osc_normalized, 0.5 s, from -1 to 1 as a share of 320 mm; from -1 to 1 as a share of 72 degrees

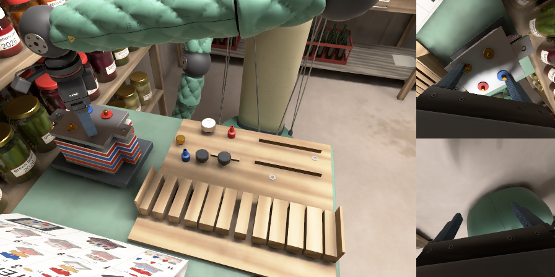R 267 -297 198, -36 34 -87, -87 -46 18, 110. L 782 -283 997, -1 0 -100, -68 -73 1, 92. Base. Camera 1115 158 1441, -62 -25 -74, -37 93 -1

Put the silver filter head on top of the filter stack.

[0.000, 0.000, 0.000, 0.000, 0.000, 0.000, -1.00, 0.000, 0.001, -0.039, 0.000, 0.000, 0.000, -0.49, 0.000, 0.000, 0.000]
